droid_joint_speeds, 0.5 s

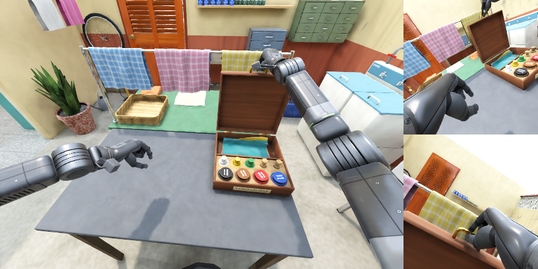R joints 78 16 -45 44 28 -27 29, 821 -185 1224, 70 16 -69, 70 -2 71, 0, tips 15 41 124, 17 51 124, 7 44 68, -10 40 61, -20 39 55. L joints 35 80 -50 129 50 -33 50, 414 236 1021, 18 -33 -93, -93 24 -27, 10, tips 15 -29 124, 15 -64 125, 6 -43 74, -10 -40 66, -21 -39 59. Torso joints 375. Base. Head 5 42. Camera 78 8 1473, 74 6 -67, 9 -100 0

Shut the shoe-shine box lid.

[-0.05, 0.03, 0.02, 0.11, -0.06, -0.05, 0.05, 1.00, 0.000, 0.000, 0.000, 0.000, 0.000, 0.000, 0.000, 0.000, -0.005, -0.001, 0.002, -0.005, -0.001, 0.000, -0.005, 0.00, 0.00, 0.00, 0.00, 0.00, 0.00, 0.00, 0.89, 0.000, 0.000, 0.000, 0.000, 0.000, 0.000, 0.000, 0.000, 0.000, 0.000, 0.000, 0.000, 0.000, 0.000, 0.000, 0.000, 0.000, 0.000, 0.000, 0.00, 0.00]
